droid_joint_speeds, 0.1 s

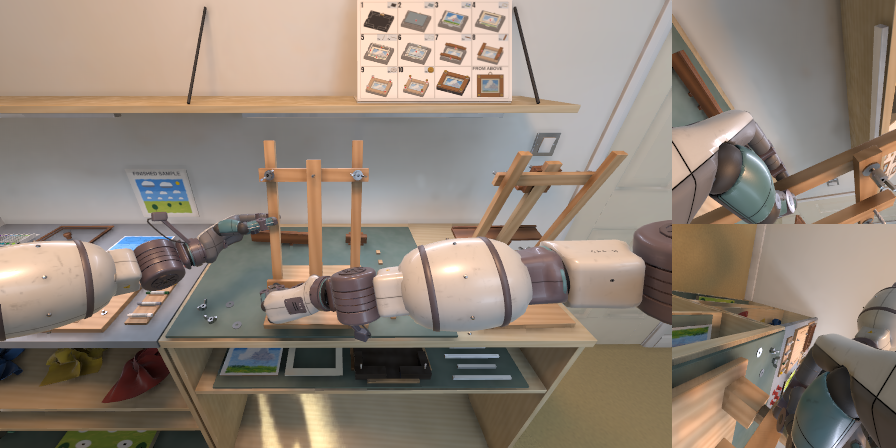R joints 111 34 -106 116 15 -25 -10, 702 128 974, 86 29 -42, -37 92 -14, 0, tips 30 54 100, 26 59 153, 8 54 93. L joints 110 62 -105 101 -126 -21 -42, 792 159 1121, 6 -98 20, -96 0 27, 1, tips 22 -44 153, 24 -74 155, 9 -56 79. Torso joints 460. Base. Head 0 30. Camera 217 -1 1443, 87 0 -50, 0 -100 0

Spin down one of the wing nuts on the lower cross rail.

[-0.12, -0.10, 0.05, -0.06, -0.08, -0.06, 0.01, 1.00, 0.000, 0.000, 0.000, 0.000, 0.000, 0.000, 0.000, 0.000, 0.000, 0.00, 0.00, 0.00, 0.00, 0.00, 0.00, 0.00, 1.00, 0.000, 0.000, 0.000, 0.000, 0.000, 0.000, 0.000, 0.000, 0.000, 0.000, 0.000, 0.000, 0.00, 0.00, 0.00]
